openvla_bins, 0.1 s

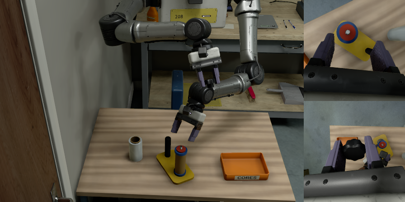R 187 -63 1232, 22 97 5, -97 22 -1, 38. L 121 128 1460, -39 92 7, -78 -37 50, 69. Base. Camera 2004, -1 -81 -58

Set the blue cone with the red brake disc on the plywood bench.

128 128 128 128 128 128 85 129 129 124 132 127 124 188 128 128 128
